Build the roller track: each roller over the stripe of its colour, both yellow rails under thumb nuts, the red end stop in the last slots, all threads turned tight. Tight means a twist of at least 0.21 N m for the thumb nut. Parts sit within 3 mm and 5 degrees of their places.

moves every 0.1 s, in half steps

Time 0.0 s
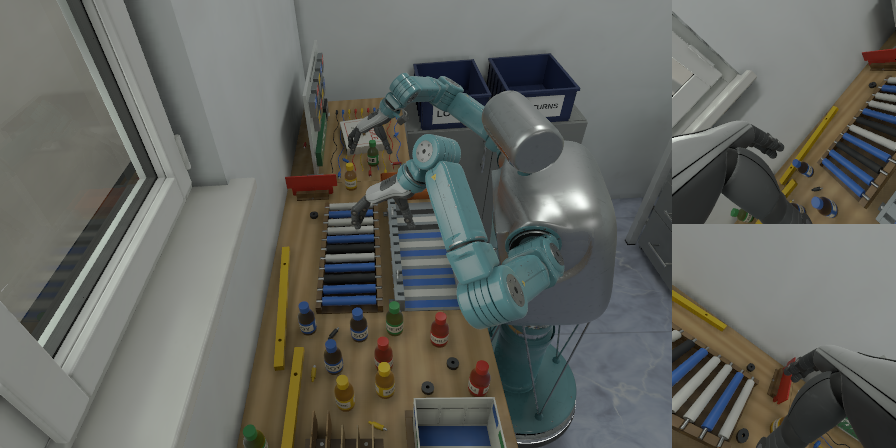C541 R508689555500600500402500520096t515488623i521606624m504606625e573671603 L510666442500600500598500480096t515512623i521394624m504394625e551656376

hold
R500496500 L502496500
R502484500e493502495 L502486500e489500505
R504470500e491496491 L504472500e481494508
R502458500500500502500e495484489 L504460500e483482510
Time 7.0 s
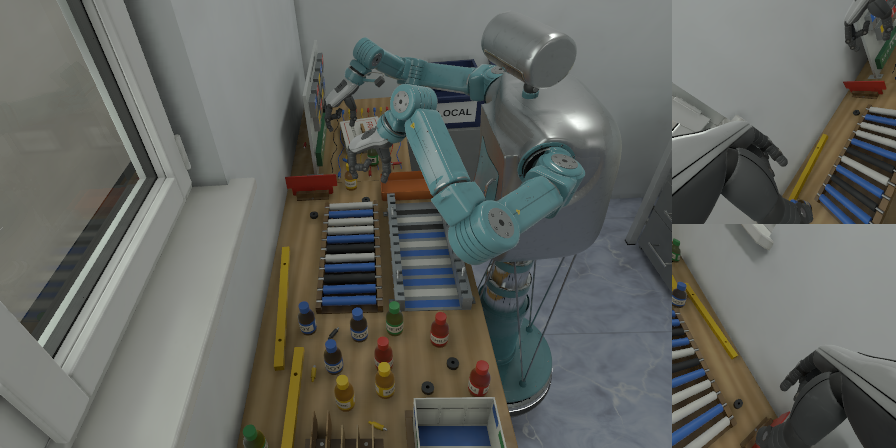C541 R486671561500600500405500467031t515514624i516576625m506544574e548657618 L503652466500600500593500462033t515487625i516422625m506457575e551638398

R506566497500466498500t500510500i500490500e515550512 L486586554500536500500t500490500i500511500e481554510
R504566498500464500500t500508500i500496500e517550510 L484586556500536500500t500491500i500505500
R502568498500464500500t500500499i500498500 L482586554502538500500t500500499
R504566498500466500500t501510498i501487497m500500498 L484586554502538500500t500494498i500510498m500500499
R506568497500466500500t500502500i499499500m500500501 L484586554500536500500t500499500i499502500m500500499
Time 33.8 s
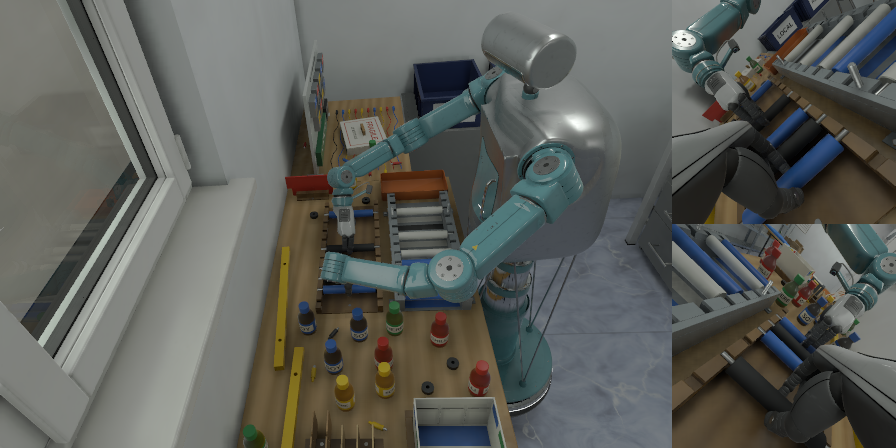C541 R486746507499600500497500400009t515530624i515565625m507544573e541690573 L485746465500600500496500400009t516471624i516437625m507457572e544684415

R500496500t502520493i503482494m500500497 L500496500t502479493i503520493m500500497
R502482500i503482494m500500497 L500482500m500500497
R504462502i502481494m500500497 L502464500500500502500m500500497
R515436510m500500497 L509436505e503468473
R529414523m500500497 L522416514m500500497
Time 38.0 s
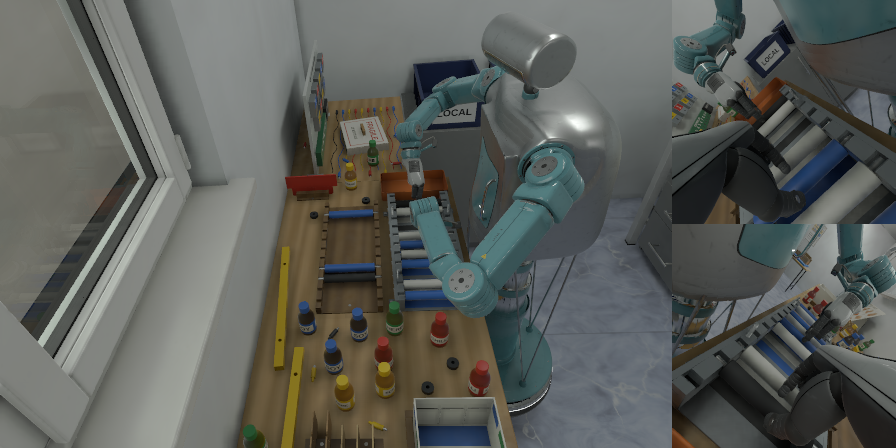C541 R543737552500600500498500400014t515528624i515568625m507545563e581686635 L543736501500600500495500400016t515475624i515432625m507455563e551687407

R429452496t500498501m500498507e450492482 L444458484m500501506
R411464494500502500500t500498501m500498507 L417482477m500500506
R403478493m500500503 L400494473m499500506e486476502
R401490493t500499500m499500502 L396498471m499500505e485480508
R401498493m499500502 L396500471500498502500e483488514
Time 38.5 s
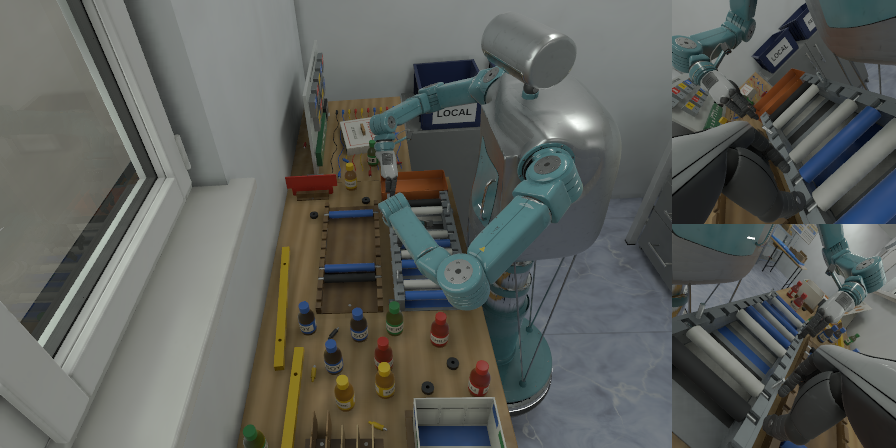C541 R523728551501600500498500400015t515526625i515569625m507543570e566686626 L524730496501600500495500400016t515475624i515431625m506457571e547680407

R401502493 L396502471m500500502e480492520
R401508493500502502500m500500502 L396504471
R403514495m500500502 L398508471
R413528496 L404518473
R425540496m500501502 L413528476
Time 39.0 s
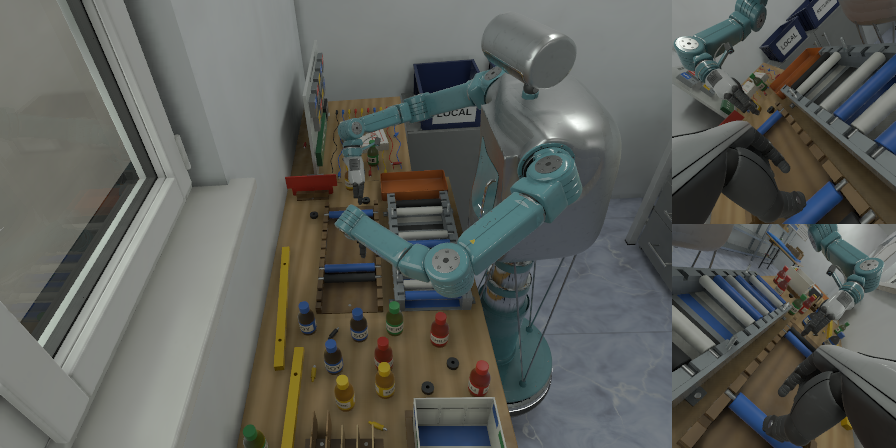C541 R495731549501600499497500400016t515525624i515569625m506542573e552687611 L494732488500600500495500400016t515475624i515431625m506457574e541679416

R453540497 L442534482
R480534498 L471530491
R496520500 L490518497498498502500
L498508498
hold
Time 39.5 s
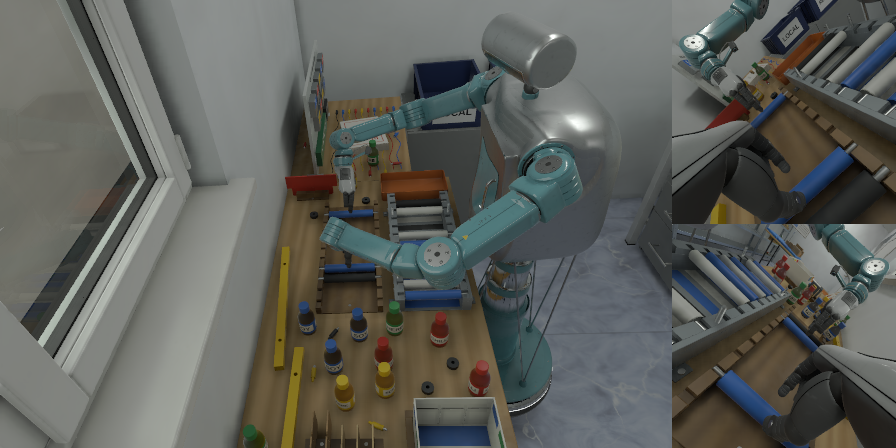C541 R488738549500600500497500400016t515525624i515569625m506543574e549688605 L486738486500600500496500400016t515475624i515431625m506457574e539681422

hold
R498512500 L500512498
R498524502500502500500 L500526498500500498500
R498532500 L500534498
R500532500 L500532500
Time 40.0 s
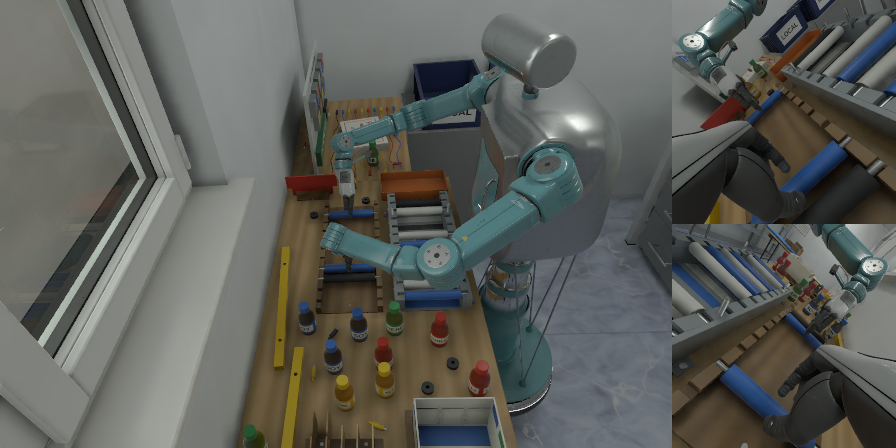C541 R488742549500600500496500400016t515525624i515569625m506543574e549690604 L486743486501600500496500400016t515475624i515431625m506457574e540683423

R500526500 L500524500
R500516500 L500516500
R500506500
R500502500
hold
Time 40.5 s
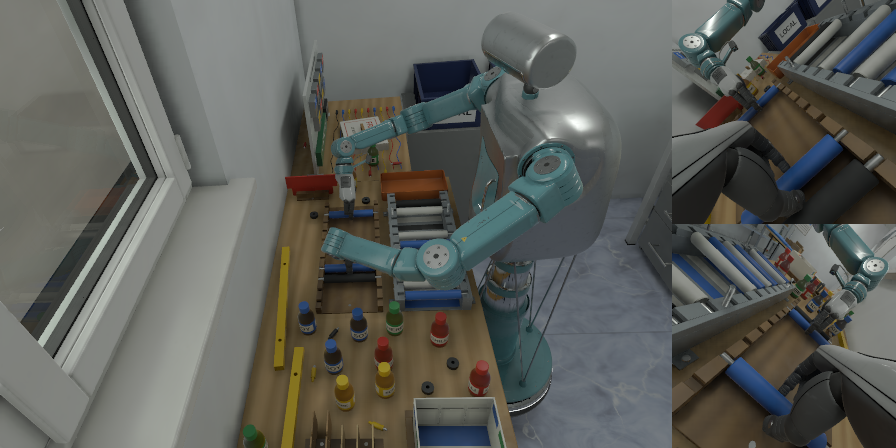C541 R488746549500600500496500400016t515525624i515569625m506543574e549691603 L486746486500600500496500400015t515474624i515431625m506457574e540685425

hold
Rt500505500i500495500 Lt500497500i500504500
Lt500496500
Rt500505500i500494500 Li500505500
Rt501500500i500498500 Lt500501500i500501500
Rt501507498i501492498m500500499 Lt500494498i501508498m500500499
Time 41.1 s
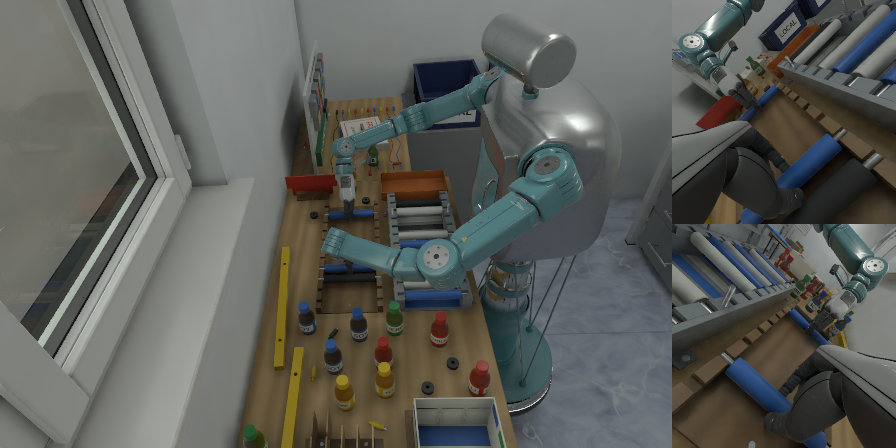C541 R488746549500600500496500400011t515528625i515566626m506543574e549691602 L486746486500600500496500400011t515472624i515434626m506457574e540685424

Rt502516495i503484495m500500497 Lt501485496i502515495m500500497
Rt502521493i504479492 Lt502480493i503520493
Rm500500497 Lm500500497
R500492500m500500497 L500492500t502480494m500500497
R502480500i502480493m500500497 L502476502m500500497
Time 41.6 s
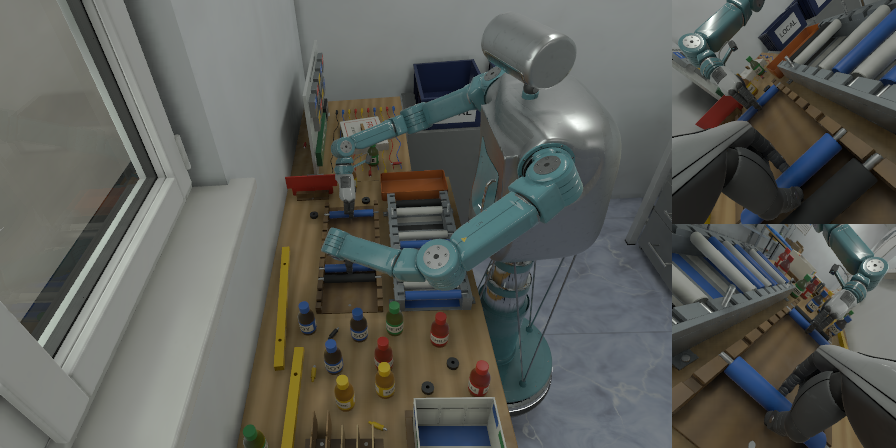C541 R488746549500600500496500400008t516530624i516564625m506543570e549691603 L486746486500600500496500400009t516470624i516436625m506457570e540685424

R506458497t501520493m500500497 L508452499m500500497e498474478
R517434492 L518428496
R534422484m500500497 L537418492m500500497
R554426476e512480539 L561424485
R569440468m500500497e516486538 L578440481m500500497
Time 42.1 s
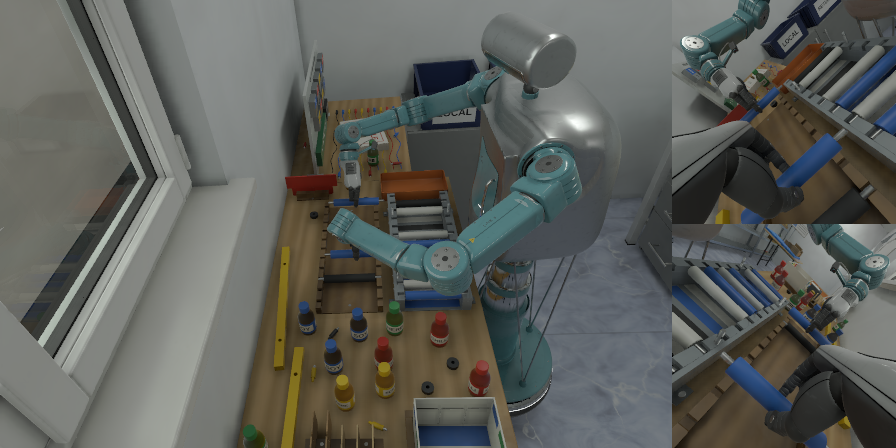C541 R493732546500600500496500400008t515530624i515564625m506543566e551687610 L492730484500600499496499400009t516470624i516436625m506456566e542677413

R582460461e522496532 L590460478
R588480458 L598478477
R590490456m500501499 L602490476m500499499
R592496455 L604498476
R592500455 L602500476
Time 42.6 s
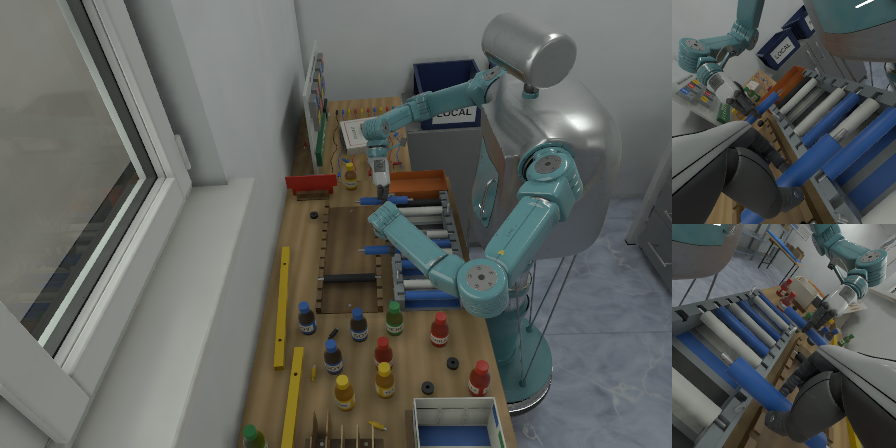C541 R518724535499600500496500400009t515530624i515564625m506544563e557688616 L519723478500600499496499400009t516470624i516436625m506456563e556674396

R592506455 L600502477
R590512456 L596504477e557478455
R584522460 L578520481
R573536466 L551542488
R552542476 L528554495
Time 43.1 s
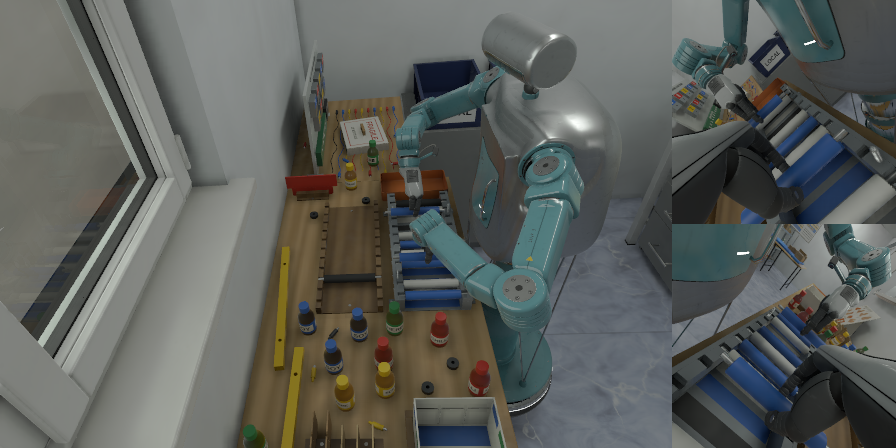C541 R541729524500600500496500400009t515530624i515564625m507544563e561695614 L541727472500600500496500400009t516470624i516436625m506456563e570671385

R527538487 L510548499
R509526495 L502530500
L500512500
R500502500
hold
hold
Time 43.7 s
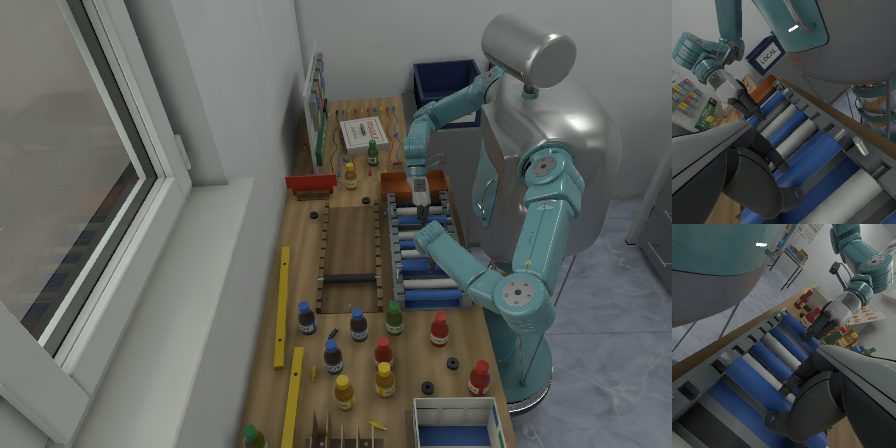C541 R544735522500600500496500400009t515530624i515564625m507544563e563698614 L543734472500600500496500400009t516470624i516436625m506456563e571674386

R500510500 L500512500500500502500
R500522500 L502524500503500506500
R502528500 L502530500
R502528500 L500530500
R500524500 L500524500
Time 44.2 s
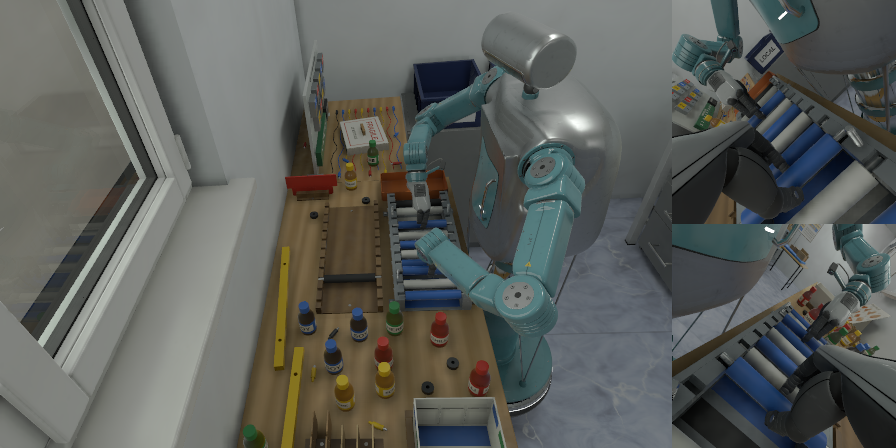C541 R545740522500600500496500400009t515530624i515564625m507544563e565700613 L543740472498600501496501400009t516470624i516436625m506456563e572676386

R500516500 L500516500
R500508500
R500502500
hold
hold
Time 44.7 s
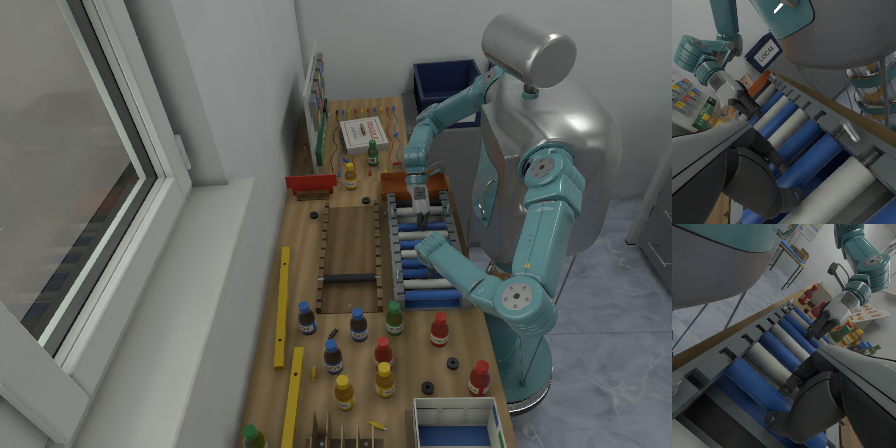C541 R544742522500600500496500400009t515530624i515563625m507544563e566701614 L543742472498600501496501400009t516471624i516437625m506456563e572677386

Rt501511497i502490497 Lt500489497i501509497
Rt500501500i500500501 Lt500501500i500501500
Rt500499500i500501500 Li500499500
R500500500t500499500i500502500 L500498500t500501500i500498500
R500498500t500498499i500502499 L498486500t500501500i500497500
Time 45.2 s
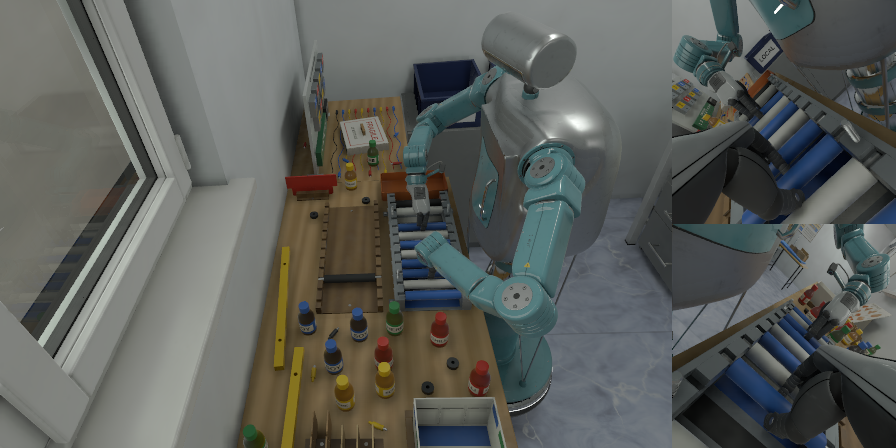C541 R544742522500600500496500400011t515528624i515565626m507544563e566701614 L543742472498600501496501400012t515473625i515437625m506456563e572677386

R500494500t500498500i500503500 L494470501500500500500t500502500i500497500
R500488500t500498500i500503500 L478446500
R500482500i500503500 L460432501i500499500m500501504
R498476500i500501500m500499505 L434440503500498498500t500501500i500498501m500500506
R498470500m500499507 L412460506m500500507
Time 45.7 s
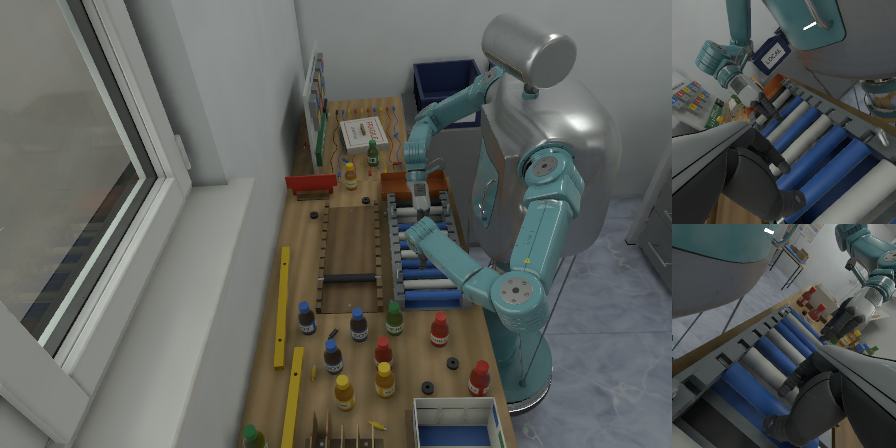C541 R544738522500600500496500400016t515526624i515569625m507544564e565699614 L534729472498600501497501400015t515475624i515433625m506456566e568673387

R500462500m500500508 L400480507i500499500e444502537
R500456500m500500502 L398494506m500499503
R500454500m500500502 L396502504m500500502
R500456500m500500502 L396506506498500498500m500500502
R500460500 L396510506m500500502
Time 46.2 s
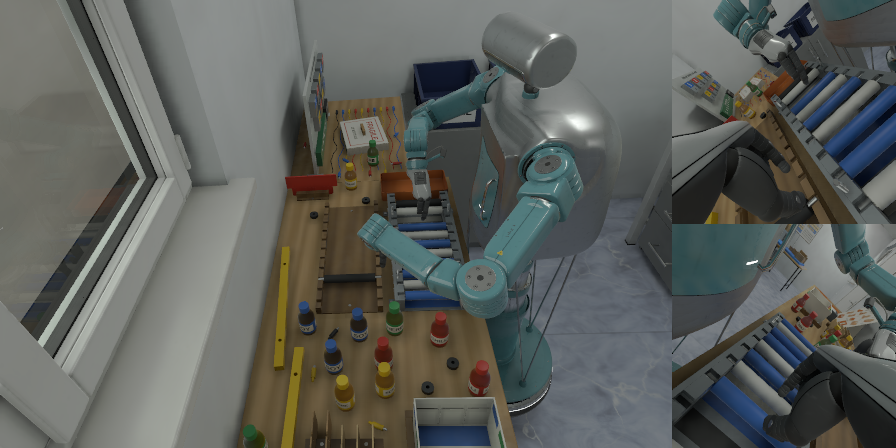C541 R544727522500600500496500400015t515526624i515569625m507543571e561695613 L507727474500600501497501400016t515475624i515432625m507456572e553675399

R500464500m500500502 L400518505
R500472500m500500502 L410534504m500500502
R500478500 L426546502
R500486500 L454548501
R500492500 L480538500e490508521
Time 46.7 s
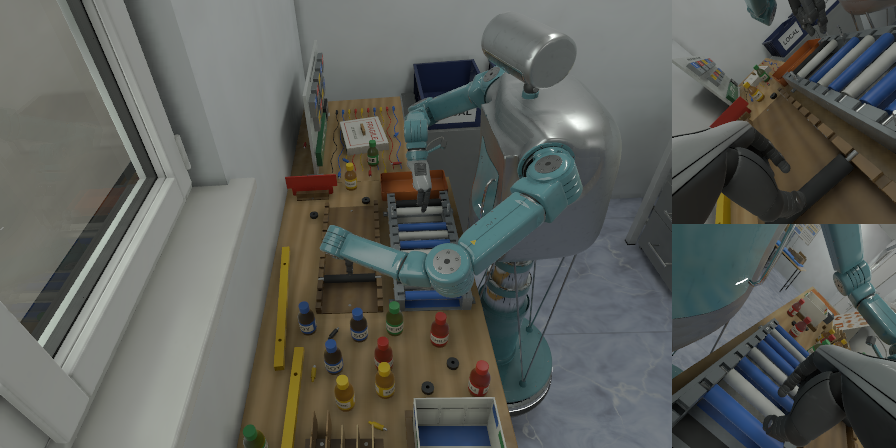C541 R544720522500600500496500400015t515526624i515569625m507543574e558693613 L486735476501600501496501400016t515475624i515432625m507456574e542680415

L496522498
R500498500
hold
R500500500
L500504500
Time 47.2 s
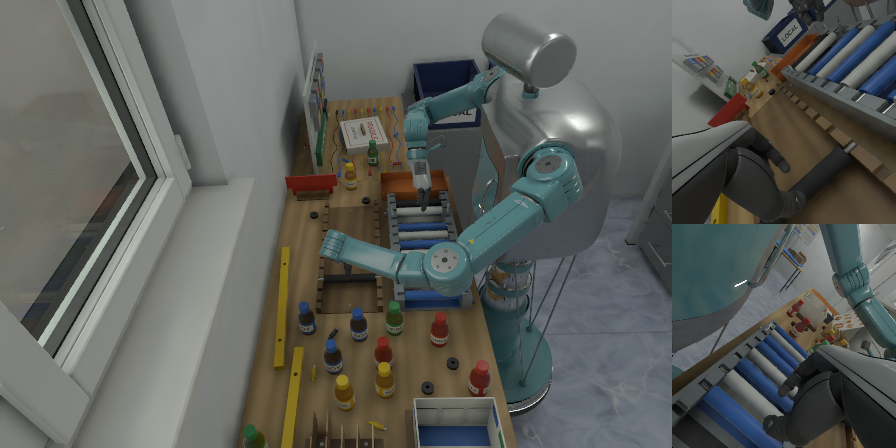C541 R544719522500600500496500400015t515526624i515569625m507543574e557692613 L485738475500600500497500400016t515475624i515432625m507456574e542680416

L500512500
L500522500498500498500
L500530500
L500532500500500500500
L500526498
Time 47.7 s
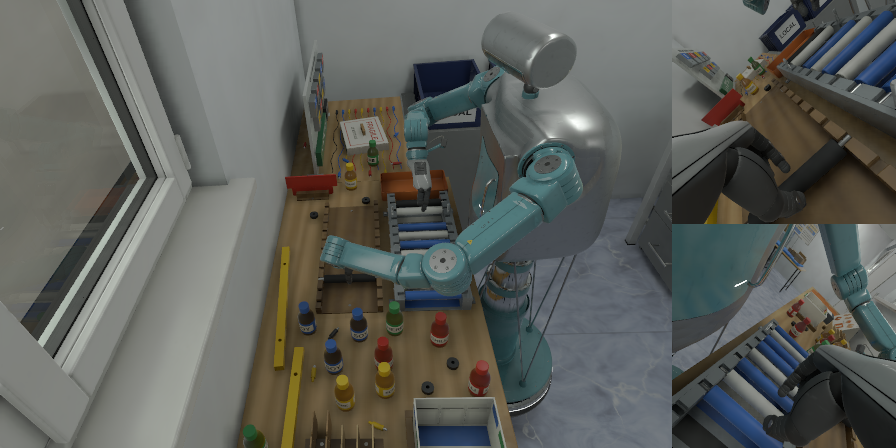C541 R544719522500600500496500400015t515526624i515569625m507543574e557692613 L485743475501600499497499400016t515475624i515432625m507456574e542683418

L500516500
L498506500
hold
L500500500
hold
Lt500497500i500502500
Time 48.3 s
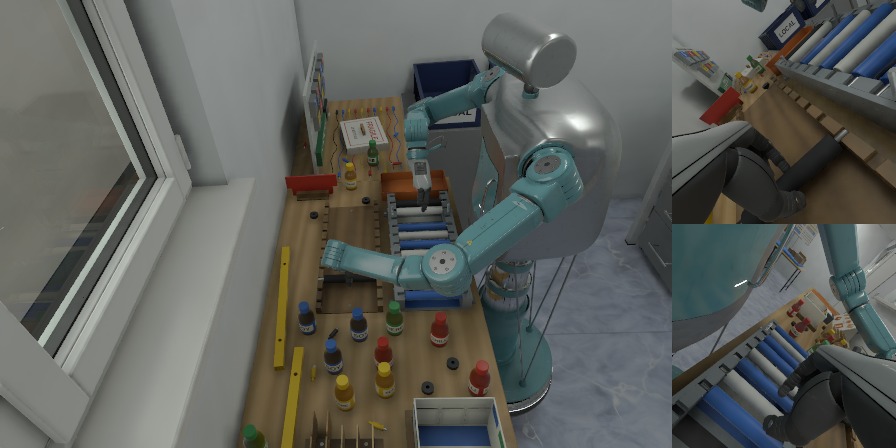C541 R544719522500600500496500400015t515526624i515569625m507543574e557692613 L485746475500600500497500400016t515475624i515432625m507456574e542684419

Lt500494500i500504500
hold
Lt500499500i500504500
Lt500496499i500503499
Lt501488497i501511497m500500498
Lt502480494i503517494m500500497
Lt502479493i503519493m500500497
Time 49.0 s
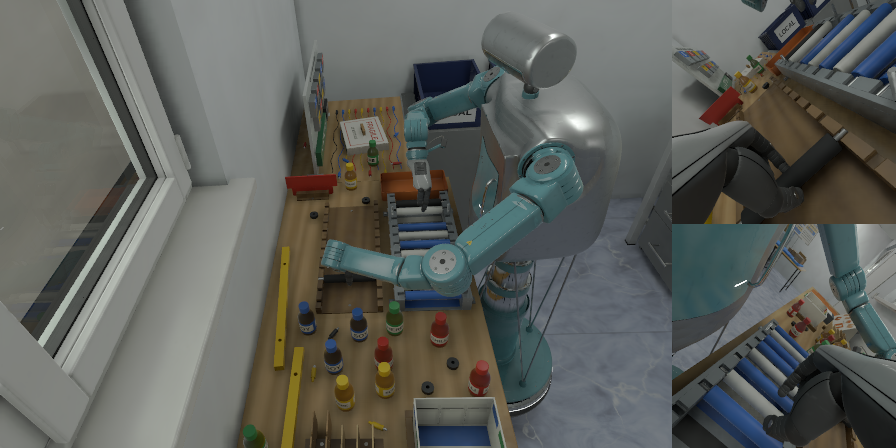C541 R544719522500600500496500400015t515526624i515569625m507543574e557692613 L485746475500600500497500400010t515470624i515435625m507456573e542684419

L500498500i503520493m500500497
R500494502 L502484502m500500497
R501490508 L505464506m500500497
R500486522 L521444522m500500497
R502484538 L541434542500500498500
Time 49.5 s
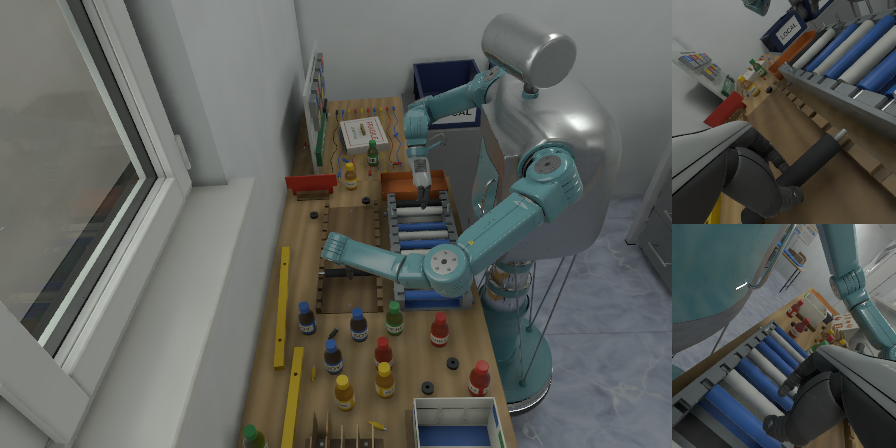C541 R544718524500600500496500400015t515526624i515569625m507543574e558691615 L487740477500600500497500400009t516469624i516436625m507456568e542681416

R504486552 L561444560m500500497e505478475
R503490562 L572462568e504486483
R502494568 L579480576m500500497e503498494
R502496568 L581490577e498504504
R504498568 L581498577e495508513
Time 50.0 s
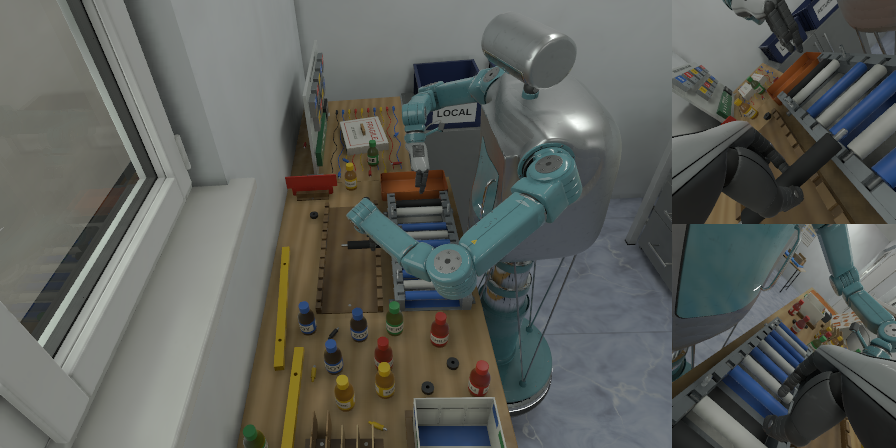C541 R545715540500600500496500400015t515526624i515569625m507543574e569684629 L506731495501600499497499400009t516469624i515436625m507456564e543679413

R504500570 L579498578e490510521
R502502570 L581498577e487512530
R502502568 L581500577
R502504568 L581500577
R501508566 L581502577
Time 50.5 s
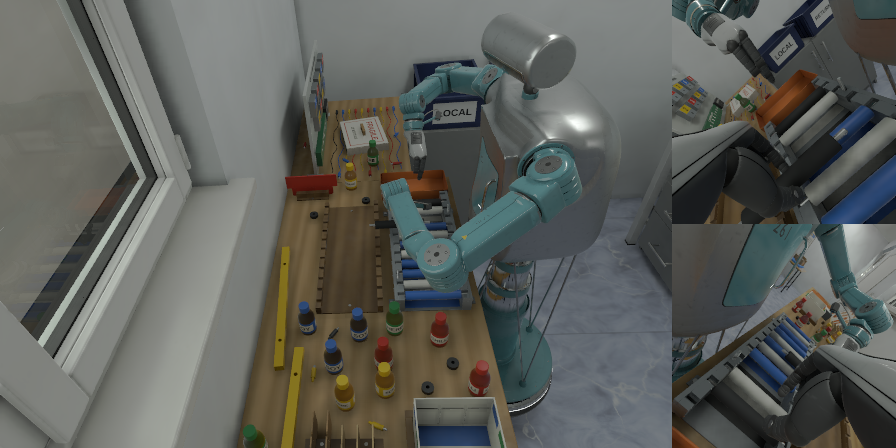C541 R546715559500600500496500400015t515526624i515569625m507543574e585673641 L528731516501600499497500400009t516469624i515436625m507456564e539682422

R503512558 L579506576
R501516546 L572512570
R501516528 L552516552
R501514512 L532518531
R500508504502502500500 L513512513
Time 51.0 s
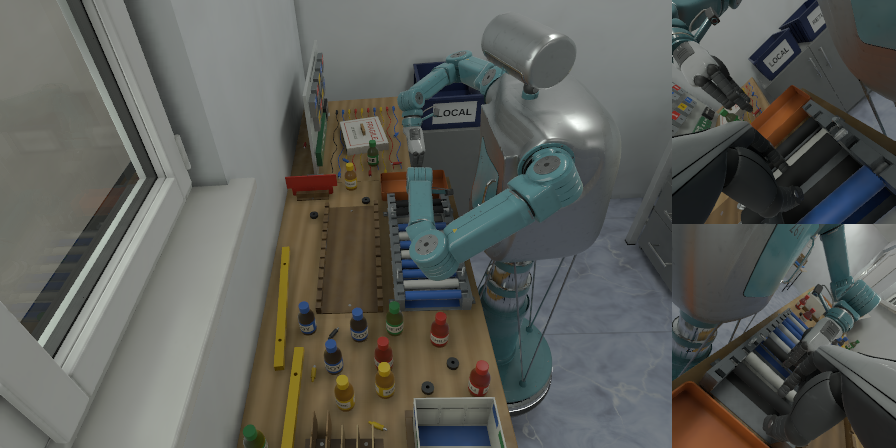C541 R546719569500600500496500400015t515526624i515569625m507543574e593667645 L544734531501600499497499400009t516469624i515436625m507456564e538689436

hold
R500500500500500500500
hold
hold
L502512498500502500500
L502524496500506500500
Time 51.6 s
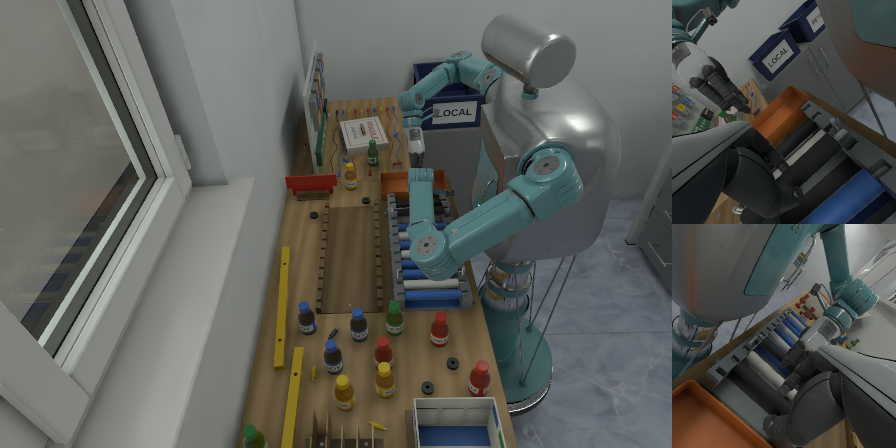C541 R546719569500600500496500400015t515526624i515569625m507543574e593667645 L545736532501600500496500400009t516469624i515436625m507456564e539690436

L500530496
L500528498
L500524500
L500516500
hold
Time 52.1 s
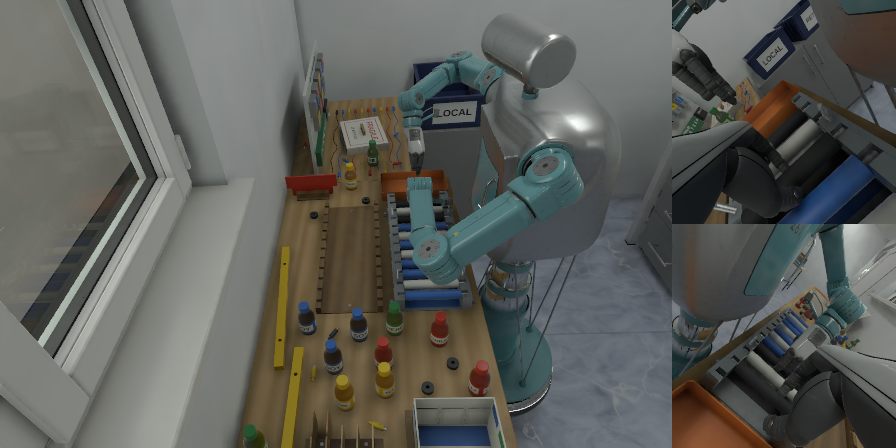C541 R546719569500600500496500400015t515526624i515569625m507543574e593667645 L545742531501600500494500400009t516469624i515436625m507456564e540693436

L500502500
hold
hold
Lt500487496i502513496
L500500500t500497499i500503499
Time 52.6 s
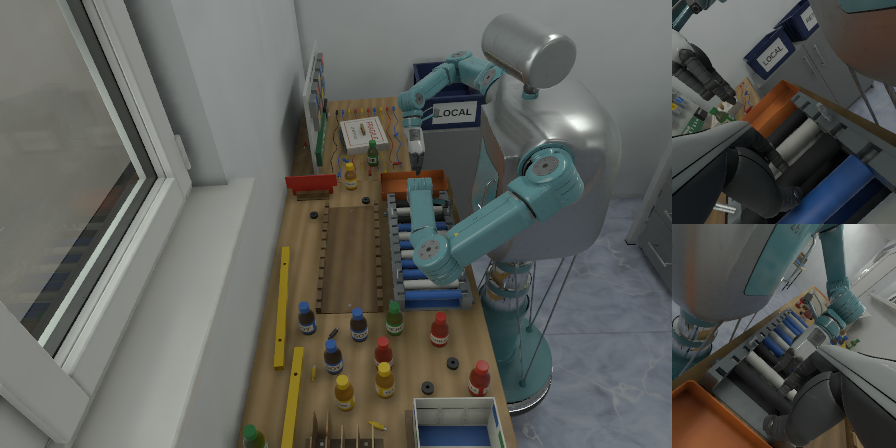C541 R546719569500600500496500400015t515526624i515569625m507543574e593667645 L545742531501600500494500400009t516470624i515436625m507456564e540693436

Lt500501500i500499500
L500498500500500500500t500501500i500498500
L500490498t500502500i500498500
L500476496t500503500i500498500
L499450490i500499500
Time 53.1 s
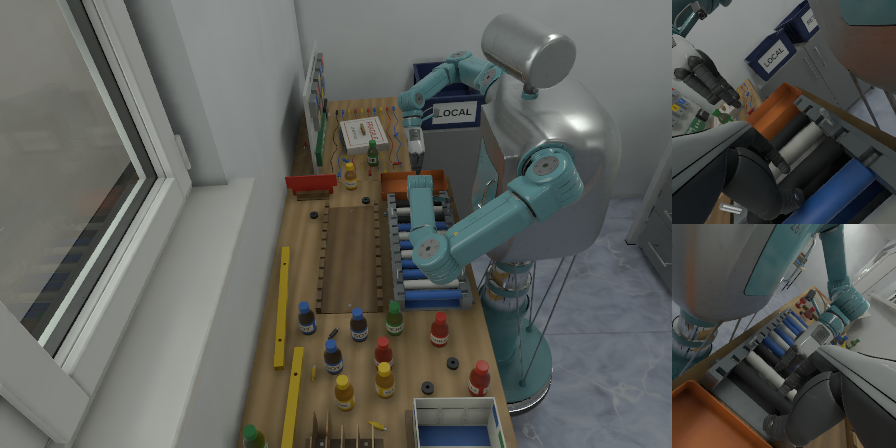C541 R546719569500600500496500400015t515526624i515569625m507543574e593667645 L545738531501600500494500400013t515472624i515433625m507456564e540692435

L500430480t500504500m500500502
L500424466m500501506
L499432456m500500506
L498452464m500500503e496464466
L499470476m500500502
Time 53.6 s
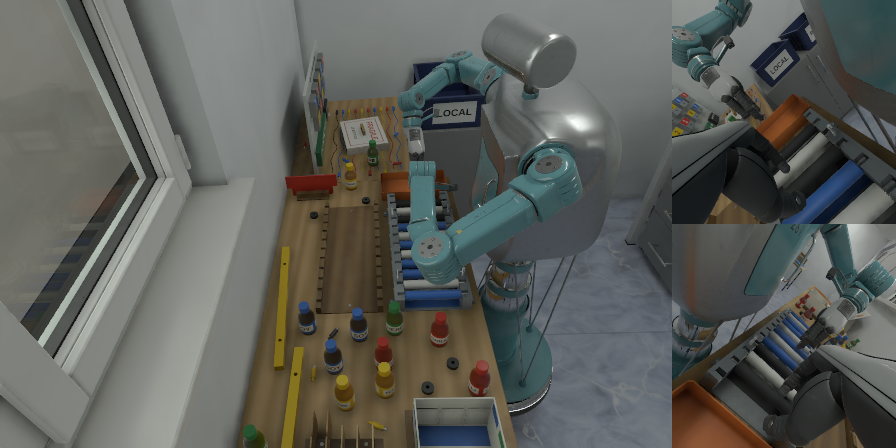C541 R546719569500600500495500400015t515526624i515569625m507543574e593666645 L544723523501600500494500400016t515475624i515432625m507456569e537682427

L501486490m499500502
hold
L500500500m500500502
Lm500500502
Lm500500502
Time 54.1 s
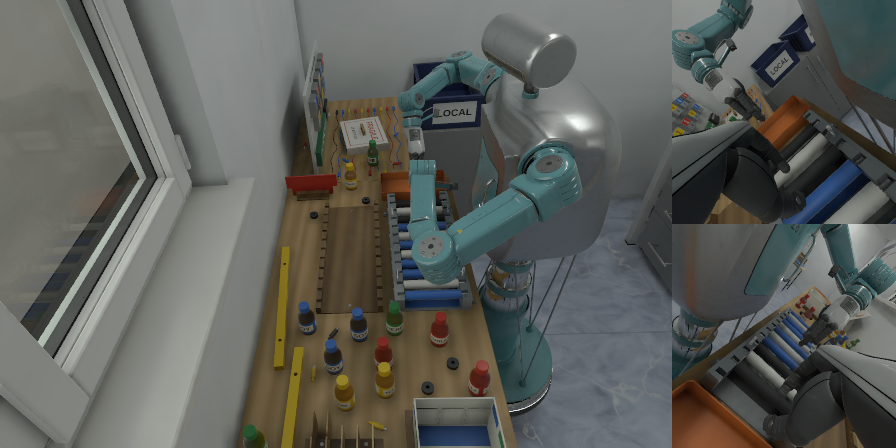C541 R546719569500600500495500400015t515526624i515569625m507543574e593666645 L545721521501600500494500400016t515475624i515432625m506457572e537681426

Lm500500502
Lm500500502
Rt500499500i500502500m500500501
Rt500492502i500510502m499501509
Rt500479502i500521502m498509530
